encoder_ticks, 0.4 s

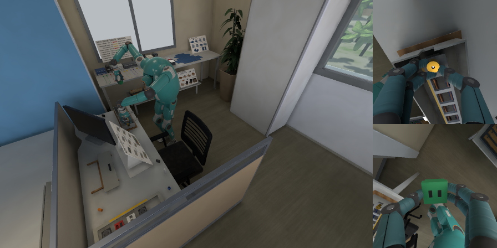R joints 78 126 -86 131 -79 67 -6, 246 -470 959, 0 -1 -100, -90 -43 1, 42, tips 0 -29 145, 12 29 146, -12 29 146. L joints 85 36 -86 69 -92 71 16, 544 121 802, 0 1 -100, 82 -57 0, 9, tips 0 14 144, 12 -20 147, -12 -4 143. Torso joints 477. Base. Camera 979 1378 1815, -54 -53 -66, -68 73 -3
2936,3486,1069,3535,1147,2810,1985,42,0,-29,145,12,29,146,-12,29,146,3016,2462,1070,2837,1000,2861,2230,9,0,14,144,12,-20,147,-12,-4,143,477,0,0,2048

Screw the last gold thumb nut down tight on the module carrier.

2936,3485,1070,3536,1147,2811,1986,27,0,-2,135,12,6,138,-12,4,137,3016,2464,1070,2836,999,2861,2223,18,0,19,145,12,-25,147,-12,-10,144,477,0,0,2048
